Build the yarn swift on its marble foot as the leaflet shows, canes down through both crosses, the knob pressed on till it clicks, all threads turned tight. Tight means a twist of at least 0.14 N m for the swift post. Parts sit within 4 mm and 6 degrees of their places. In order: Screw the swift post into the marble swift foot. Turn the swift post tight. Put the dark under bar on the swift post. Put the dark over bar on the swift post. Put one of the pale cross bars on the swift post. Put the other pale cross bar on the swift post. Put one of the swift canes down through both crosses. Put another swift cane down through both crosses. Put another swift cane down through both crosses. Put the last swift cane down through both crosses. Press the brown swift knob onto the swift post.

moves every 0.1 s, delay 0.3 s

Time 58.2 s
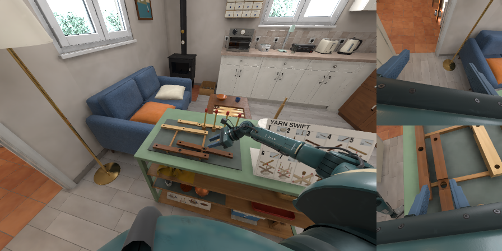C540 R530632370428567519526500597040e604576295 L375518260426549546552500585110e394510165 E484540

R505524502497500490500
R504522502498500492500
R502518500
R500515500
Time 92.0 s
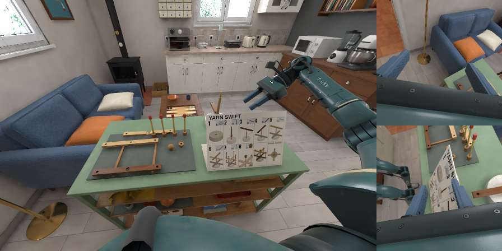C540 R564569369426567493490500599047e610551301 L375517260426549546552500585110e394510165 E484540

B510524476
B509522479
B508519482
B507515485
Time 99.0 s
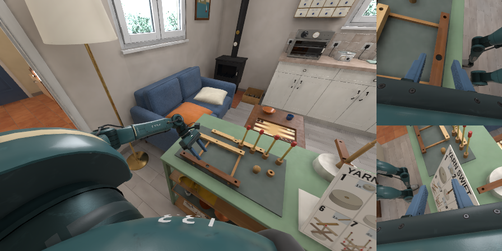C540 R649569272446567551569500572047e627551192 L519631346562566458444500417050e427580324 E534540

L499523498505499507500
L499530497506499508500
L499529498504499506500
L500525498502499503500
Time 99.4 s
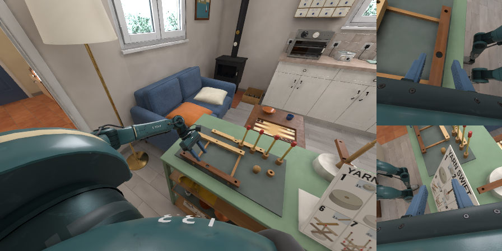C540 R649569272446567551569500572047e627551192 L519635346559571461445500417050e427580324 E534540

L500518499
L500512500500500501500
hold
L500501500
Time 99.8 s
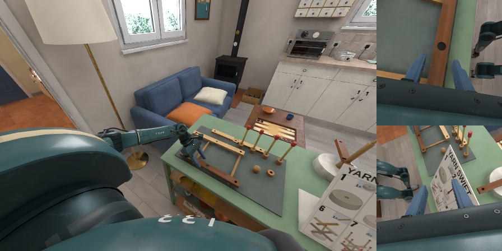C540 R649569272446567551569500572047e627551192 L518646345554577465446500416050e430582323 E534540

hold
hold
L500500500500500500460
L500500500500500500460
L500500500500500500460
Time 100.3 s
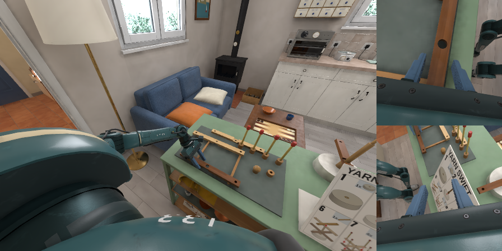C540 R649569272446567551569500572047e627551192 L518649345553577465445500416050e431583323 E534540

L500500500500500500464
hold
hold
L500497500
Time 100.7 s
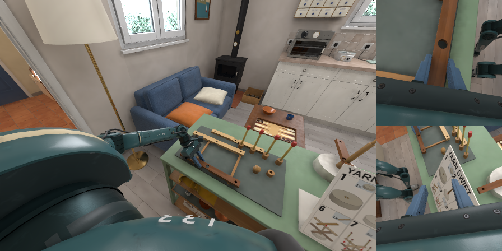C540 R649569272446567551569500572047e627551192 L518649345553577465445500416030e431583323 E534540

L500492500
L498482501
L495471502
L489462505
L482457508
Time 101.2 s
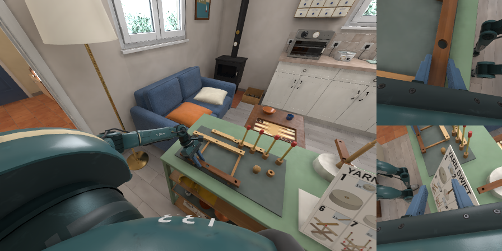C540 R649569272446567551569500572047e627551192 L518647345553577465446499416030e430583323 E534540

L476455510
L474455509
L473454509
L473455508
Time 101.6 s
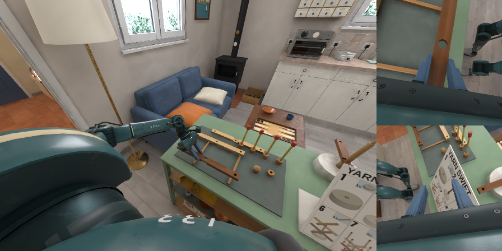C540 R649569272446567551569500572047e627551192 L514632347553578466446500416030e423576324 E534540

L473455509500500499500
L473455509
L472456508
L472456507
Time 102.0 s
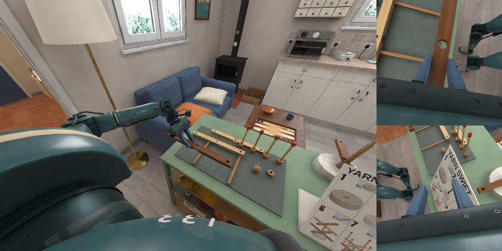C540 R649569272446567551569500572047e627551192 L502613351553578466446500416030e414565324 E534540

L472455507
L472456506
L472458505
L471458504499501499500
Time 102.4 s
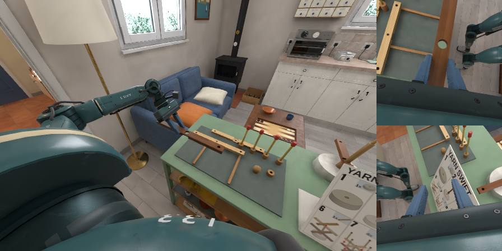C540 R649569272446567551569500572047e627551192 L490594354553577466446500416030e406556322 E534540

L474464502
L481474501
L489486500
L496495500
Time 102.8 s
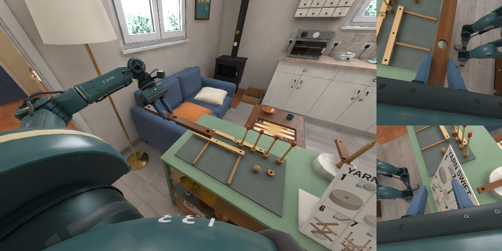C540 R649569272446567551569500572047e627551192 L478576357553577465446500416030e402548319 E534540

hold
hold
hold
B500499497
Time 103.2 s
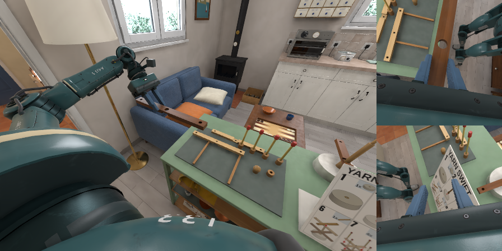C540 R649569272446567551569500572047e627551192 L472569357553577465445500416030e400546318 E534540

B500495488
B500490475
B499485462
B499481451
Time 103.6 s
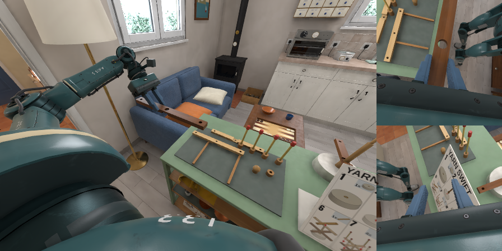C540 R649569272446567551569500572047e627551192 L473569357553577465445500416030e400546318 E534540

B499477440
B499474432
L501499499 B498472427
B498470424
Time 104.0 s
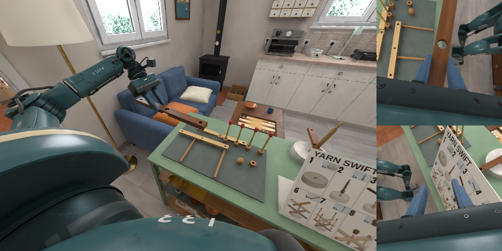C540 R649569272446567551569500572047e627551195 L473569357553577465445500416030e397546316 E534540

B498470423
B498471425
B498473429
B498475435
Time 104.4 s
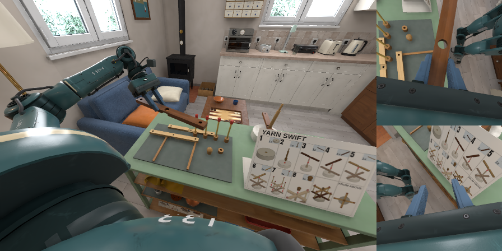C540 R649569272446567551569500572047e627551196 L473569357553577465445499416030e396546316 E534540

B499478443
B499482453
B499486465
B500491477
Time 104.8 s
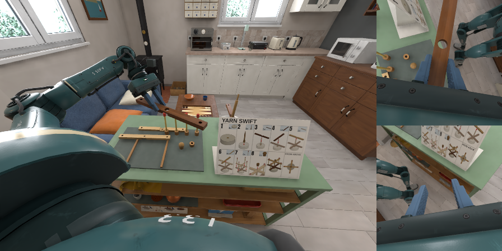C540 R649569272446567551569500572047e627551195 L473569357553577465445499416030e397546317 E534540

B501497489
B506500490
B514500478
L501500501500500500500 B525499460
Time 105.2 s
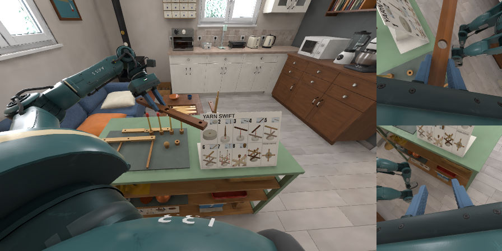C540 R649569272446567551569500572047e627551193 L473568357553577465445500416030e399546318 E534540

B534498445
B540498435
B542497430
B542497431
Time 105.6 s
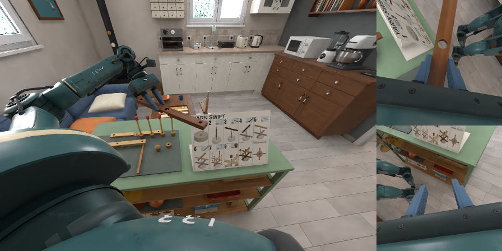C540 R649569272446567551569500572047e627551193 L473568357554577465445500416030e397546315 E534540

B540497435
B534498444
B526499457
B516500473
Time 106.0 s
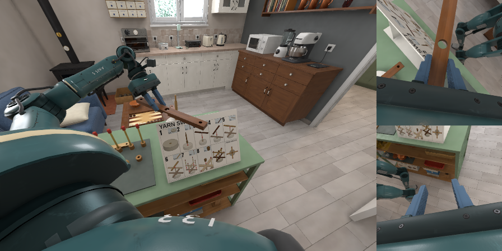C540 R649569272446567551569500572047e627551193 L473569357553577465445500416030e397546314 E534540

hold
hold
hold
hold
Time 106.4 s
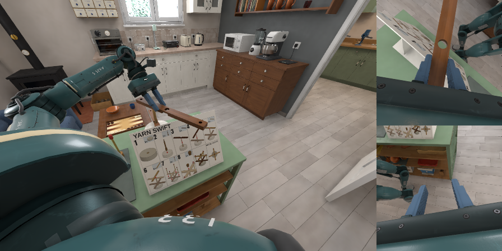C540 R649569272446567551569500572047e627551192 L473569357553577465445499416030e399546317 E534540

hold
hold
hold
L496504507500497500500
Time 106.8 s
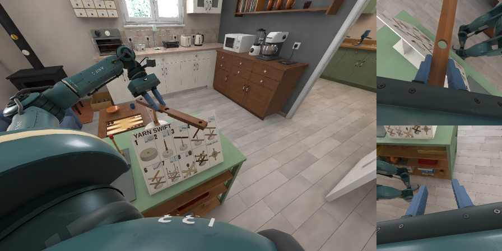C540 R649569272446567551569500572047e627551192 L473568357553577465445500416030e400546318 E534540

L492509516500494500500
L487512524500489500500
L483511528500485500500
L481508529500482500500
